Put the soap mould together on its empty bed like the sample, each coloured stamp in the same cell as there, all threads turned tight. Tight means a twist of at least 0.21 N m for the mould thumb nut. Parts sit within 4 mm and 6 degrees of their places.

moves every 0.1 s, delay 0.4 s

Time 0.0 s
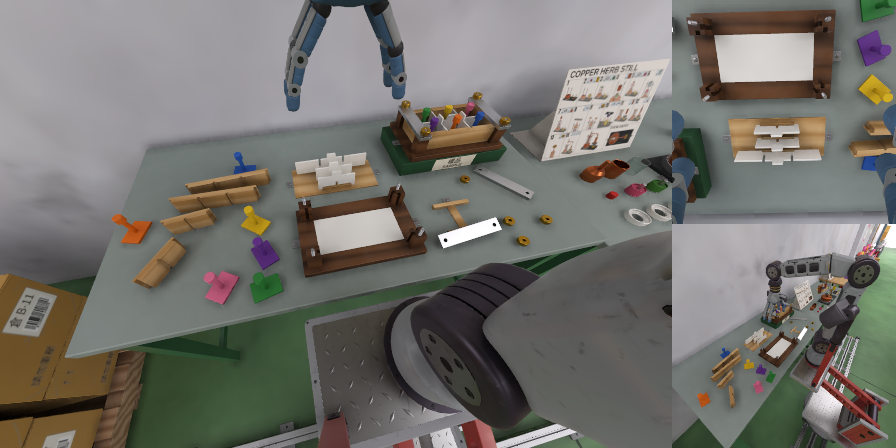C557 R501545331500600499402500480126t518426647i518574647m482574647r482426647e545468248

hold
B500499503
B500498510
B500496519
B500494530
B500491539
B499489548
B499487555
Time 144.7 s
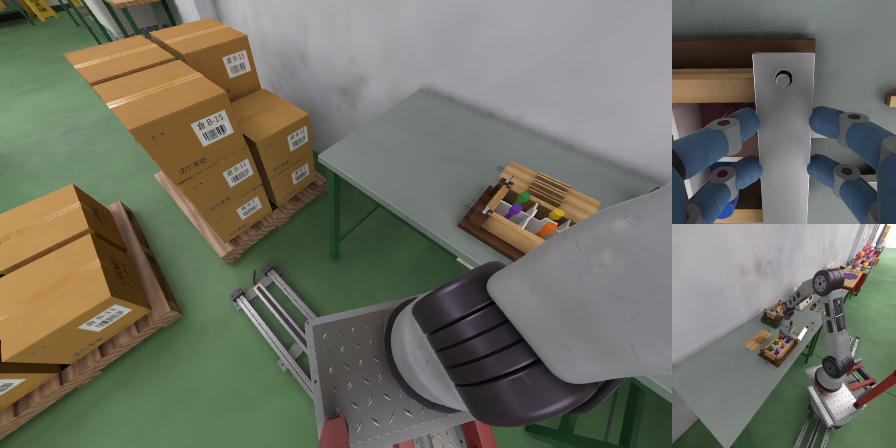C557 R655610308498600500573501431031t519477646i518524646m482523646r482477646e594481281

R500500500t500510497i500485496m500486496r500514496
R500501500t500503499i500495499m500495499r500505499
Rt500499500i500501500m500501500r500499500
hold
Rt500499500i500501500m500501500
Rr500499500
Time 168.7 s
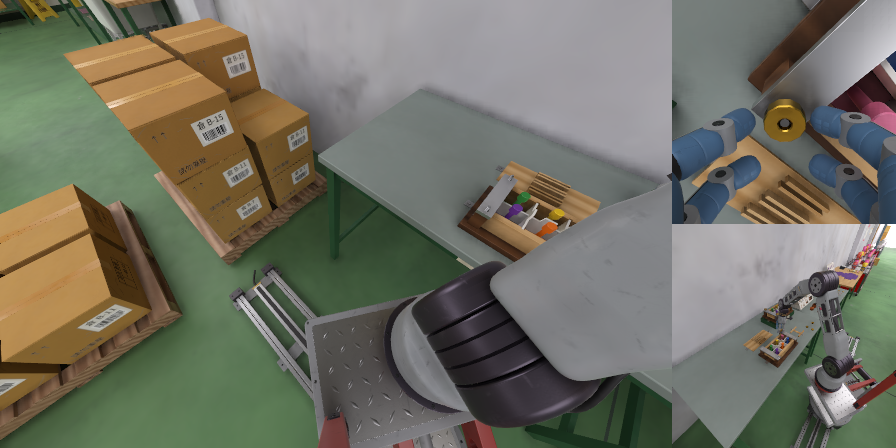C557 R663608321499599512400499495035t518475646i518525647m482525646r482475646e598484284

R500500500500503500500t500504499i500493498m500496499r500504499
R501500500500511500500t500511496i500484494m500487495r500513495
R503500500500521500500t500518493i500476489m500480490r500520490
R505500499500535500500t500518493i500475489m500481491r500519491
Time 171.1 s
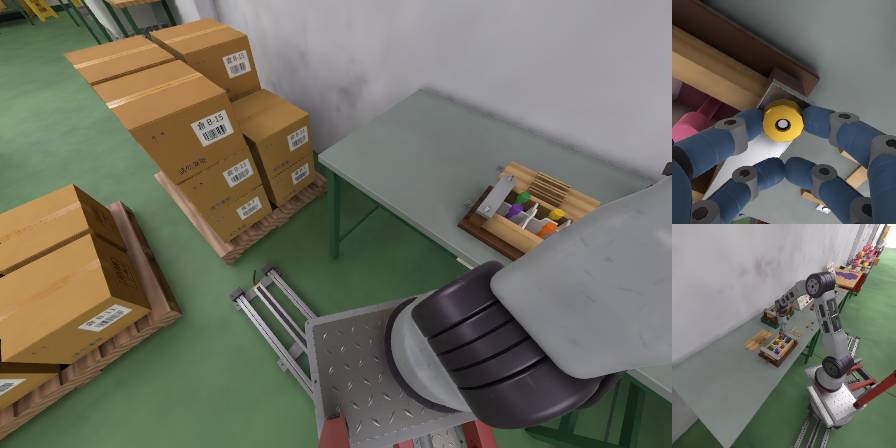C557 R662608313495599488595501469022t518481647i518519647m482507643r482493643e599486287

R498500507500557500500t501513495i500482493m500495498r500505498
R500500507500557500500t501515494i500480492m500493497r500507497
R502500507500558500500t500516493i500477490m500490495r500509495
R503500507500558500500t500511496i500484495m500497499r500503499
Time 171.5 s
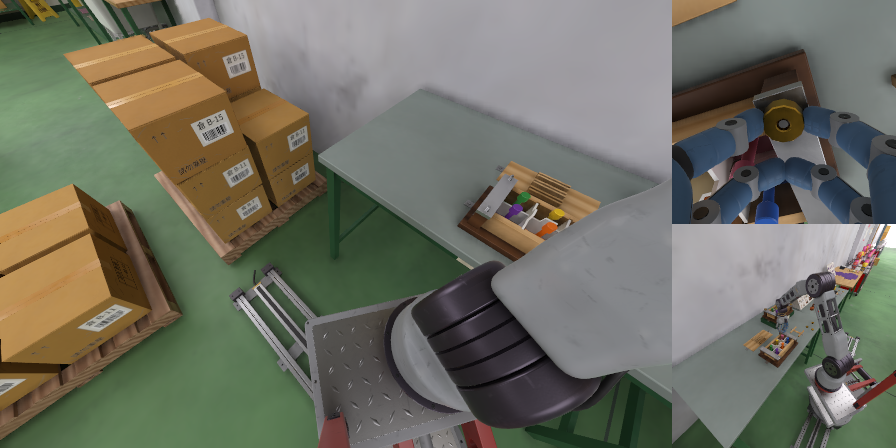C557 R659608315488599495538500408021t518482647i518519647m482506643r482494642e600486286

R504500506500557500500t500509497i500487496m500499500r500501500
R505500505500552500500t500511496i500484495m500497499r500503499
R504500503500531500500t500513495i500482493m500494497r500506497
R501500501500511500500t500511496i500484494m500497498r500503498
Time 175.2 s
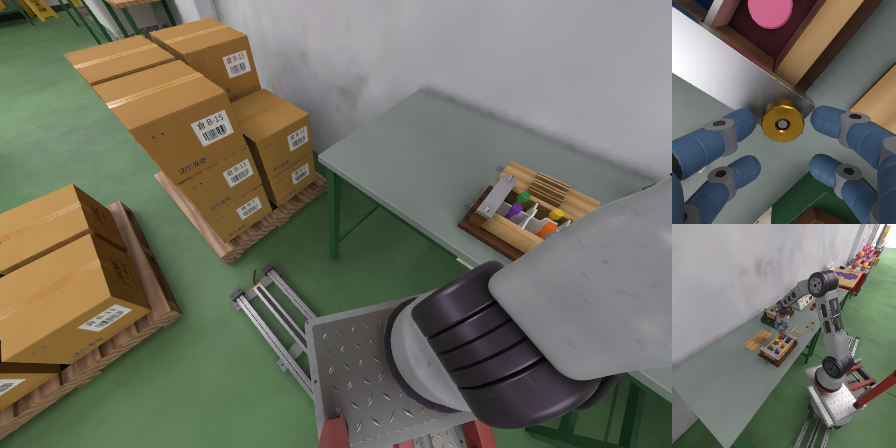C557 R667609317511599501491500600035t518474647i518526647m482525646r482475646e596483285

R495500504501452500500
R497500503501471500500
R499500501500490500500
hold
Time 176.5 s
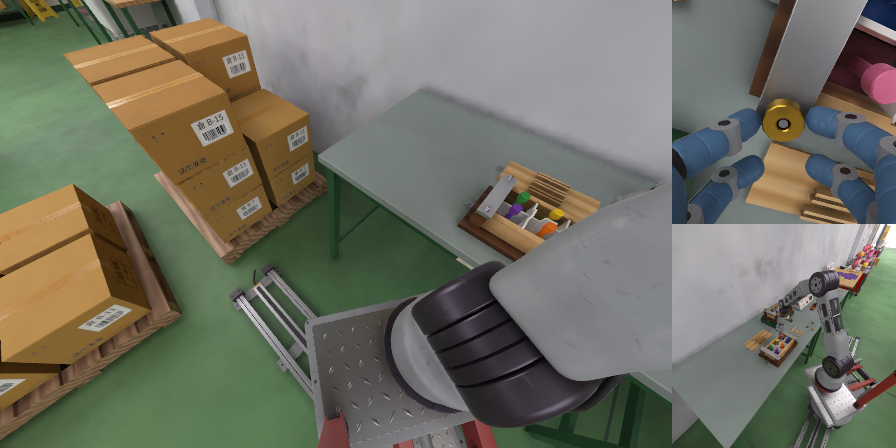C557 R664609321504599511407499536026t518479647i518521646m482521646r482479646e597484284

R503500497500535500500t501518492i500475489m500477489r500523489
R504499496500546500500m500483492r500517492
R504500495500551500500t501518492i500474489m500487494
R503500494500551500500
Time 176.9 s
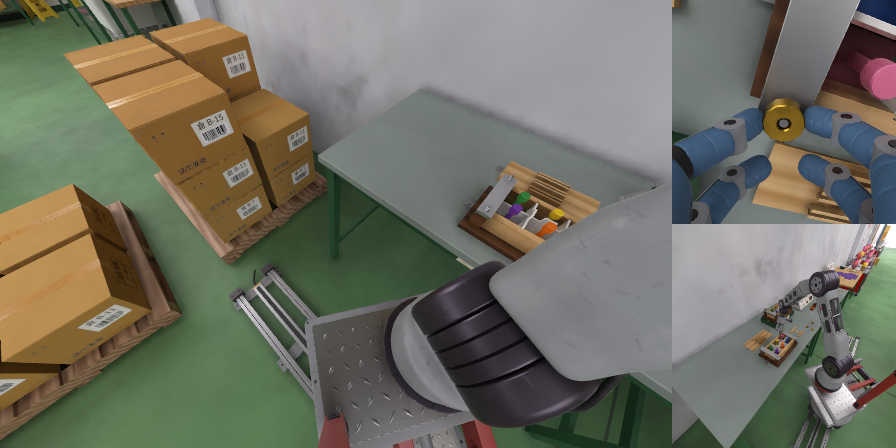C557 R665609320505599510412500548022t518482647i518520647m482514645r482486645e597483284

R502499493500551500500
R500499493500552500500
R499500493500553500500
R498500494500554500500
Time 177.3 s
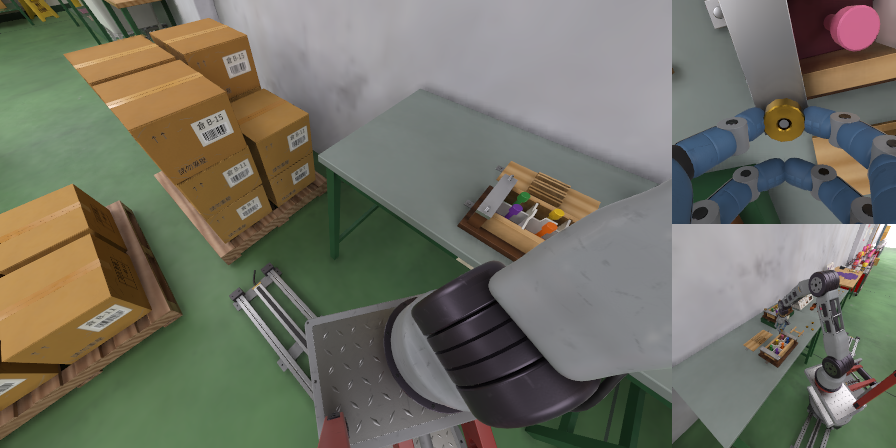C557 R667609318511599505462500592020t519483646i518518646m482506642r482495642e596483285

R496499494500556500500
R495499495500557500500
R494500496500558500500
R493500497500558500500
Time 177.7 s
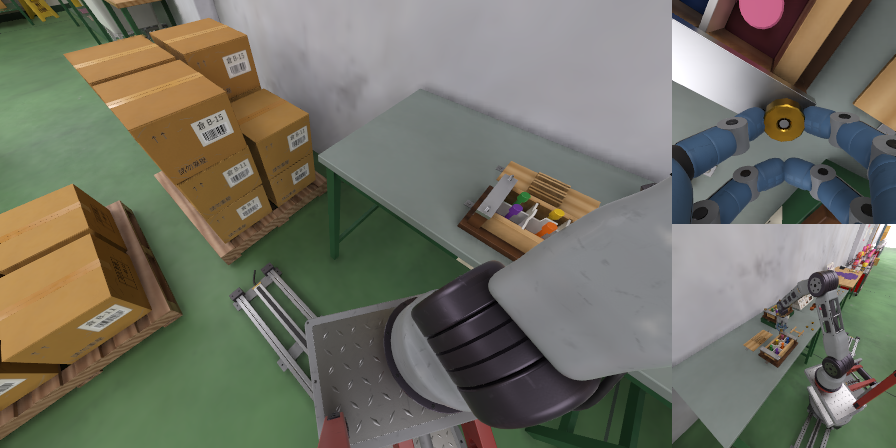C557 R667609315511599496528500596020t519483646i518519646m482505642r482494642e597484286

R493500499500558500500
R493500501501558500500
R493500502501558500500
R494500504500558500500
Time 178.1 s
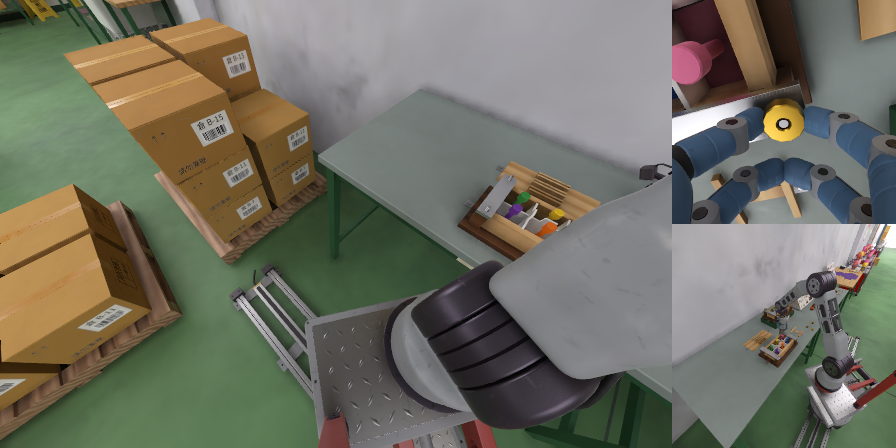C557 R665609313505599488590501543020t519482646i518518646m482505642r482494642e598485287

R495499505500559500500
R496500506500559500500
R497500507500558500500
R499500507500558500500
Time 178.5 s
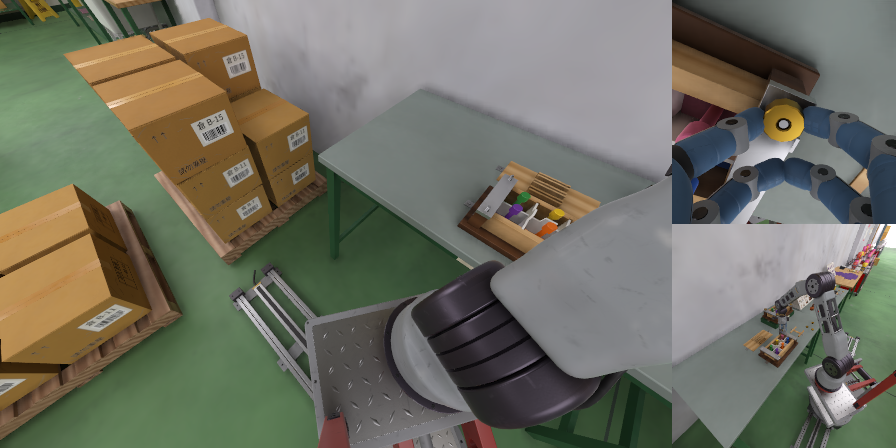C557 R661609313494599489591501459020t519482646i518518646m482505642r482494642e599486287

R501500507500558500500i501475489
R502499507500558500500t499518492i501475489
R504500507500558499500i501475489
R505500506500558499500i501475489
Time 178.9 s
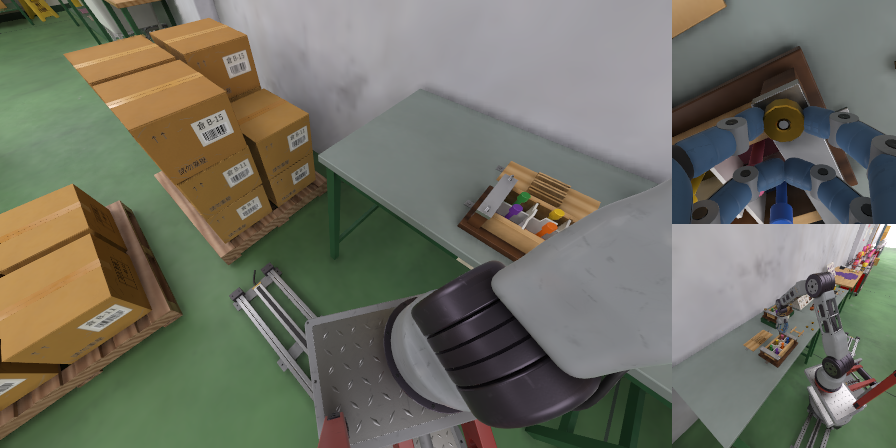C557 R659609315487599496527500404020t519482646i518518646m482505642r482494642e601486286

R505499504500551500500i501475489
R503499502500529500500i501475489
R501500501500509500500i501475489
hold
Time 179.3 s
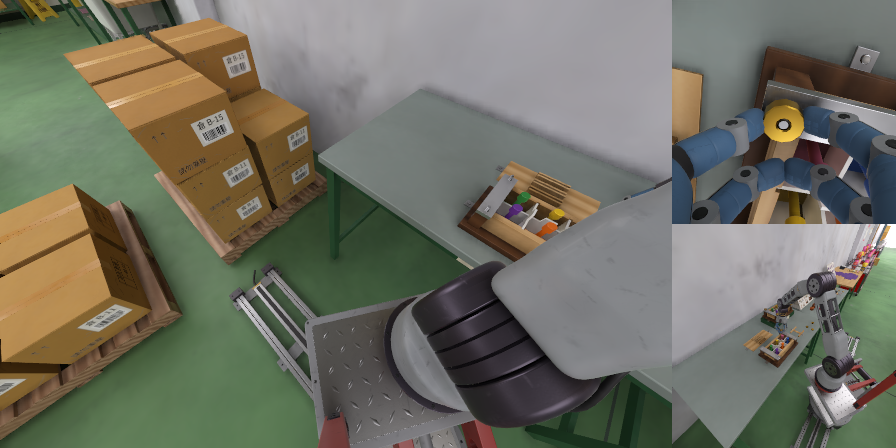C557 R659609319489599506444499417020t518482646i518518646m482505642r482494642e600486285

R500499500500500500500
Rt501512496i501483494m500492497r500508497
Rt500503499i500496499m500498499r500502499
R500500500500499500500t500499500i500501500m500501500r500499500
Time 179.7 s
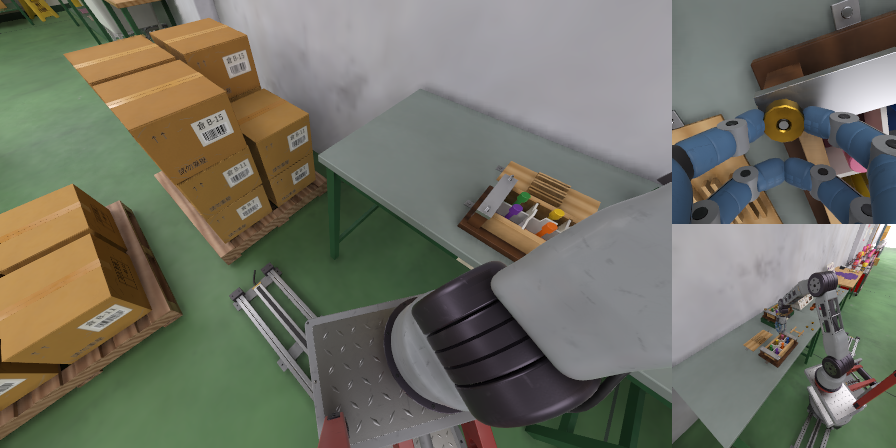C557 R661609320493599510412499452020t517482646i518518646m482505642r482494642e599485284

R500500499500498500500
R500500499500496500500t500499500m500501500r500499500
R499500499500490500500i500500499
R498500498500480500500t500497500i500503500m500503500r500497500
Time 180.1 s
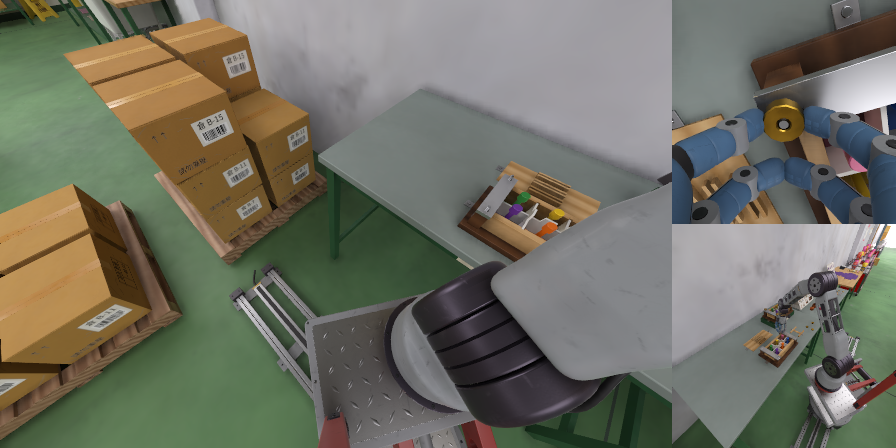C557 R661609320493599510412499452022t518482647i518519647m482506643r482494643e599485284

R497500496500463500500t500493500i500507500m500512502r500488502
R496500495500450500500t501493500i500508500m500515503r500486503
R497500494500445500500t501496500i500504500m500514503r500487503
R498500493500443500500t501500500i500500499r500491502
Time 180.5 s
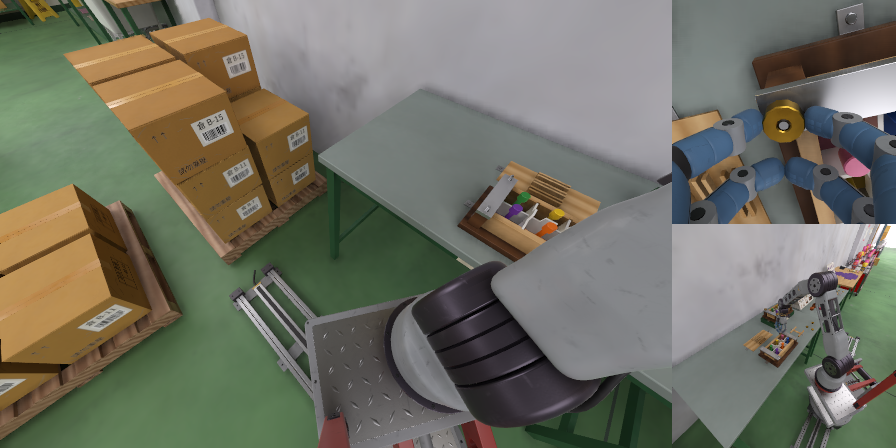C557 R660609320492599509421499438026t518479647i518521646m482508643r482492643e600485284

R499500493500443500500i500498500m500505501
R501500493500443500500r500497501
R503500493500443500500
R504500494500444500500
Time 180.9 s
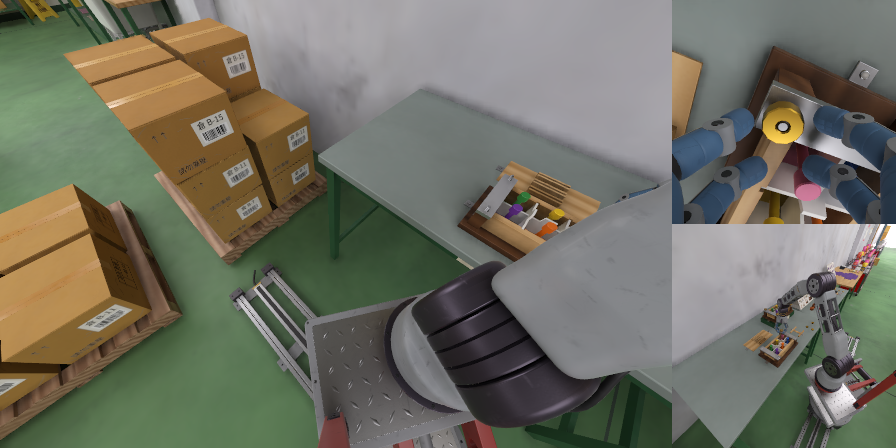C557 R659609317487599502479499402038t518473647i518527647m482522645r482479645e601486285

R505500495500444500500
R506500496500443500500
R506500498500443500500
R507500500500443500500
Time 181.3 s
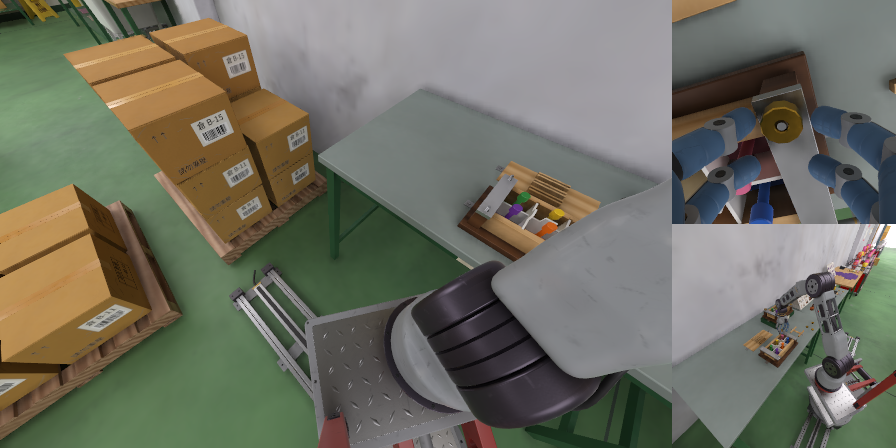C557 R660609314490599492560500420036t519474647i518526647m482525646r482475647e601486287

R507500501500444500500
R507500501500444500500
R506500503500443500500
R505500504500443500500
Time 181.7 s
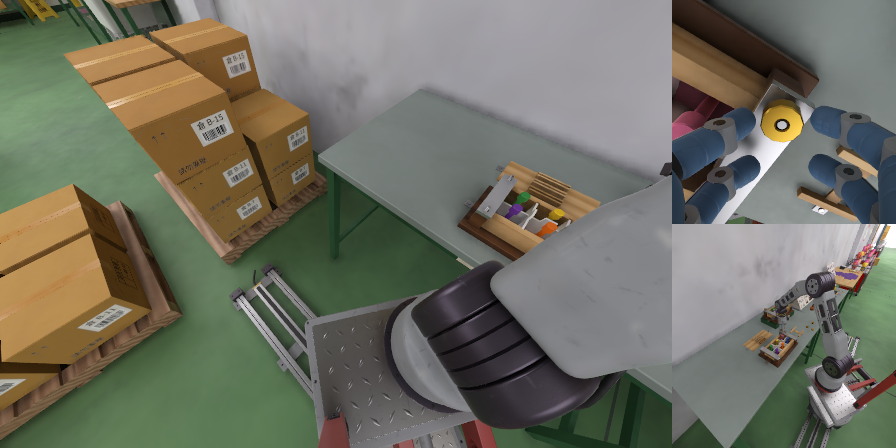C557 R663609312498599488600501493036t519474647i518526647m482525646r482475647e599486287

R504500506500445500500
R503500506500446500500
R501500506500447500500
R500500506500448500500
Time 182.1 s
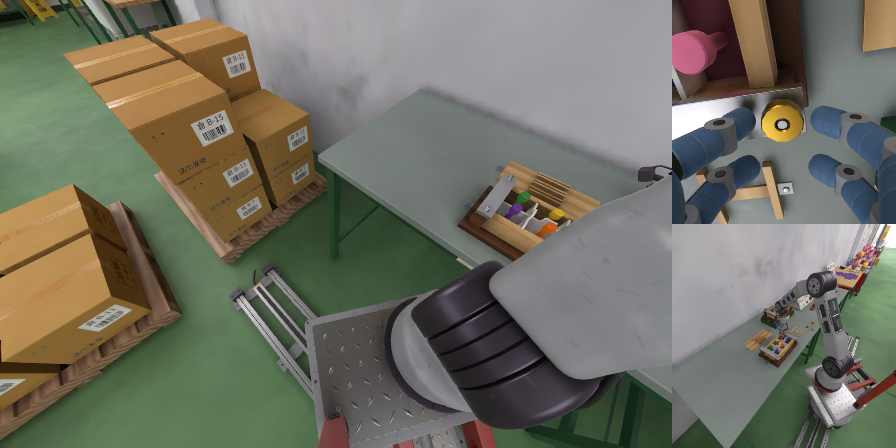C557 R666609314509599492563501577036t519474647i518526647m482525646r482475647e597484286

R499500507500448500500
R498500506500449500500
R498500504500464500500
R500500502500484500500
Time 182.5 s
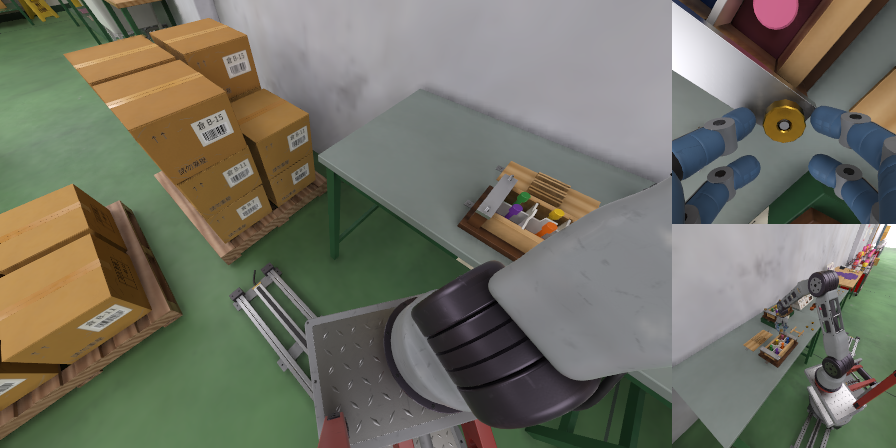C557 R667609316511599500499500600036t519474647i518526647m482525646r482475647e596483285

hold
hold
Rt500501500r500501500
R499500500500501500500t500505500i500496500m500497501r500504500
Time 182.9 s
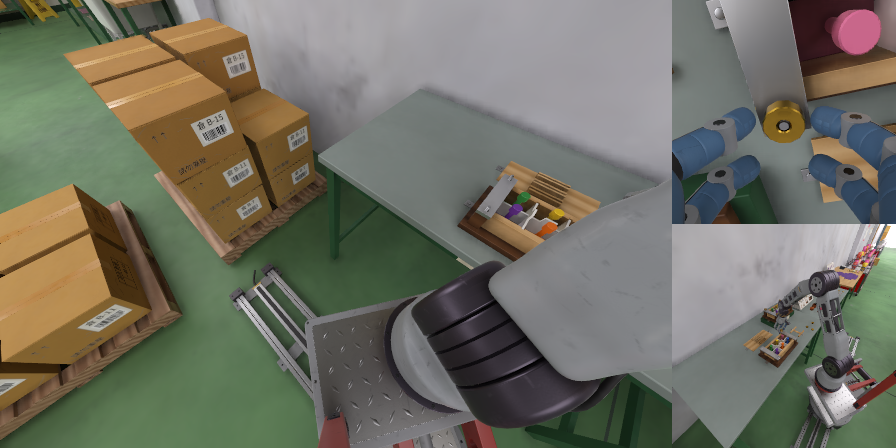C557 R666609319509599507441500581036t519474647i518526647m482525646r482475647e597483284

Rt500508500i500492500m500493501r500508500
R500499500500501500500t500511500i500489500m500490500r500510500
R501500500500502500500t500506500i500495500m500494500r500505500
R501500500500503500500t500500499i500500499m500494500r500505500
R501500499500511500500t500509496i500488495m500490496r500509496
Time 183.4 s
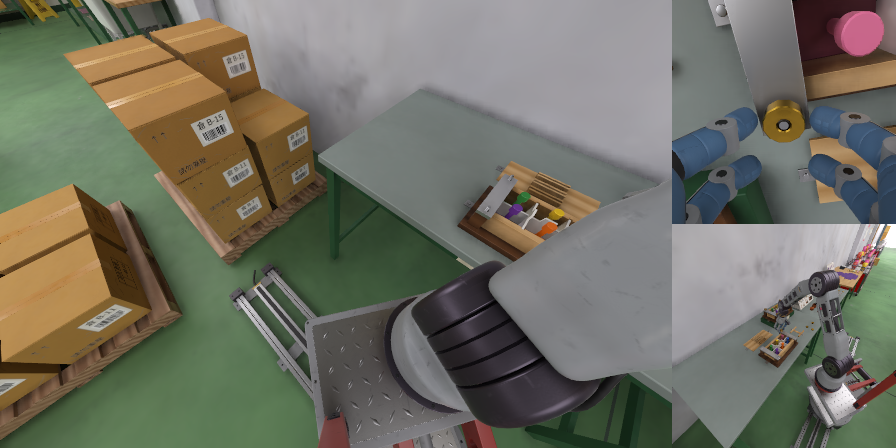C557 R666609319509599507441500581031t519477647i518524647m482524647r482477647e597483284

R501500498500521500500t500522490i500469485m500473486r500527486
R501500496500535500500t500534482i500455473m500461473r500539473
R501500494500546500500t500537477i500451466m500464472r500537472
R500500493500551500500t500537478i500453468m500467476r500533476
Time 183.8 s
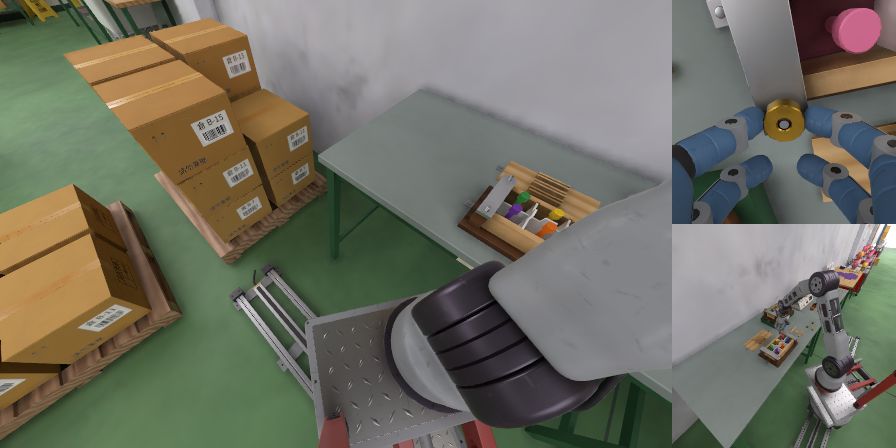C557 R666609319509599506445500583024t519481647i518521647m482516647r482484647e597483284

R499500494500552500500t500535480i500454470m500469478r500531478
R497499494500553500500t500534480
R496499495500554500500i500455471r500530479
R495500496500554500500
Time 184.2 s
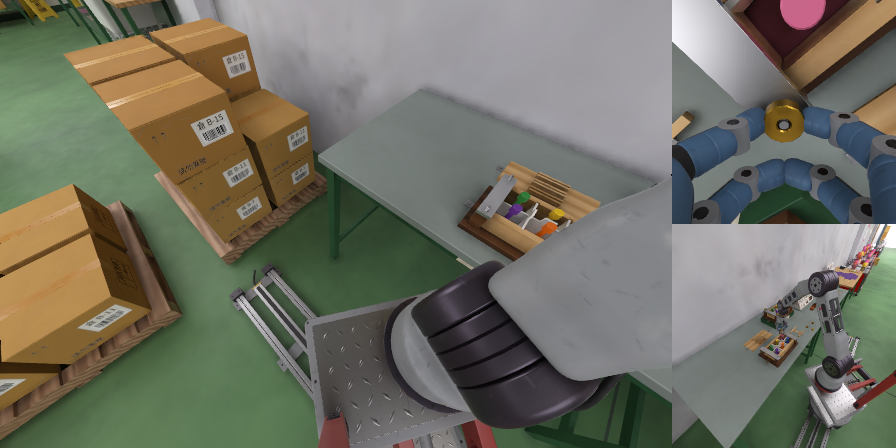C557 R667609316511599500498500600019t519483646i518518646m482505641r482496641e596483285

R495500496500554500500
R494499498500555500500t500533481m500470479
R494499499500555500500
R494500501500555500500
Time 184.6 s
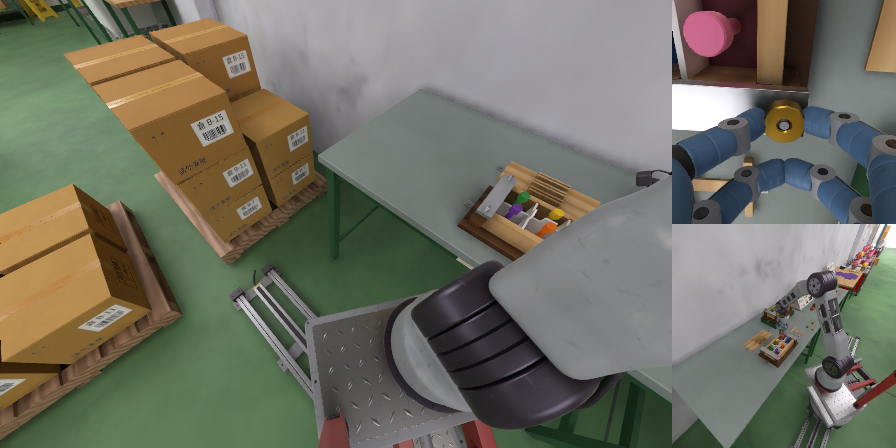C557 R665609313507599490577501564019t518483646i518518646m482505641r482495641e597484287

R494500502501555500500
R494499503501555500500
R495499504500555500500
R496500505500555500500
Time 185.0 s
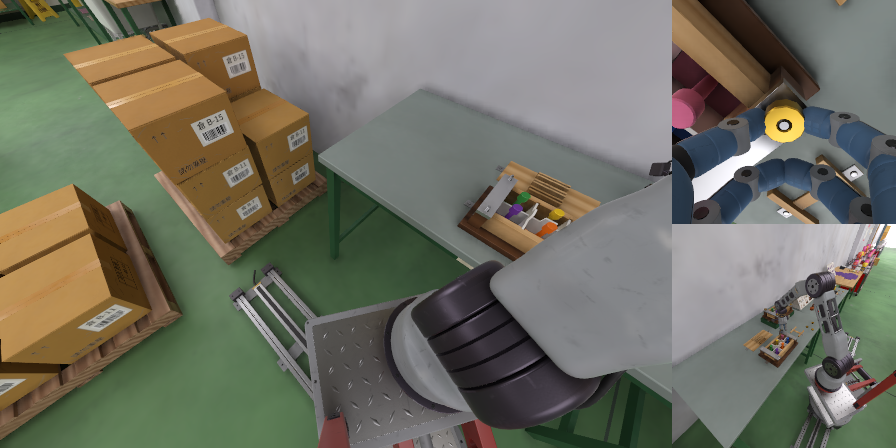C557 R663609312499599487600501498019t518483646i518518646m482505641r482495641e599485287

R497500506500555500500
R498499506500556500500
R499499506500556500500
R500500506500555500500i499456472
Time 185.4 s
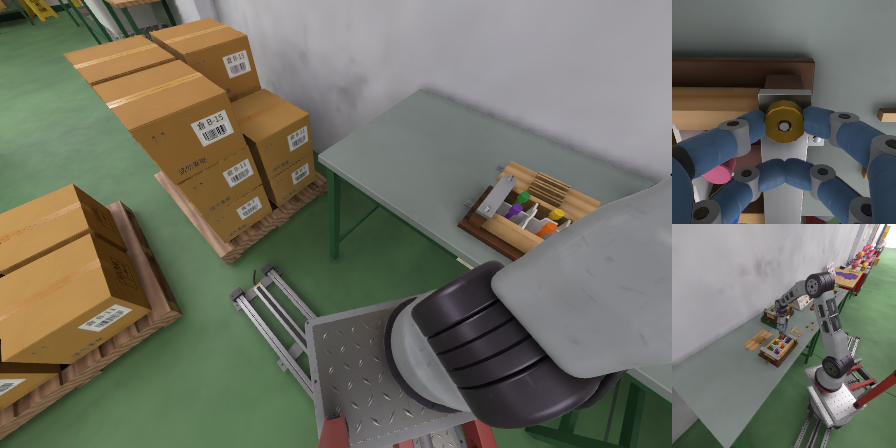C557 R660609314490599491567500426019t517483646i518518646m482505641r482495641e600486287

R502500506500554500500i499455472
R502499504500537500500i499455471
R501499502500516500500t504534480i498455471
R501500500i498455471
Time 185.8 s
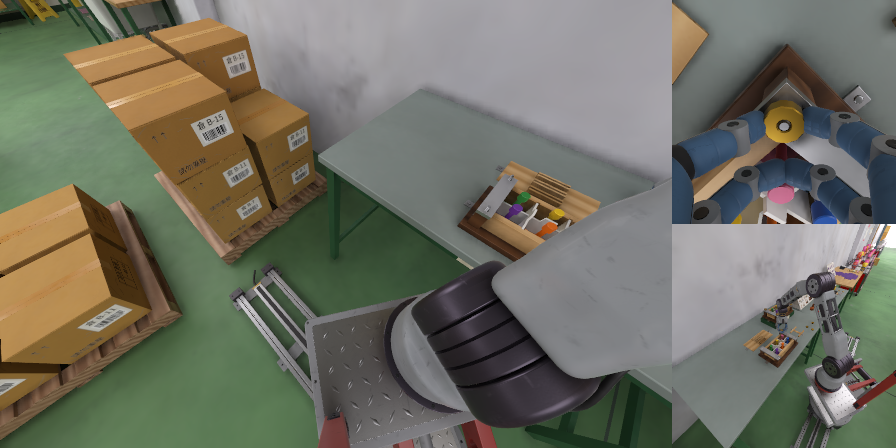C557 R659609317487599502482499402020t516483646i518518646m482505641r482495641e601486286

Rt503533482i498456472m500470480r500529480
Rt502528486i498461478m500474484r500526484
Rt500512495i499482493m500488494r500512494
Rt499500500i500500501m500499500r500501500
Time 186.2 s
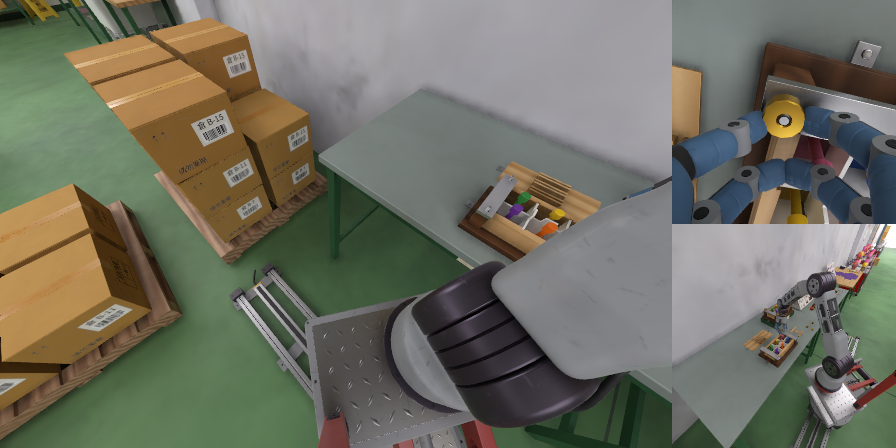C557 R659609319488599506451499413018t517484646i518518646m482505641r482495641e600486285

Rt500499500i500501500m500500499r500500499
R503501498500500499500m500500499r500500499
Rt501501499i500500499m500500499r500500499
Rt501500499i500501500m500501500r500499500
R500499500t501496499i500505499m500508501r500492501
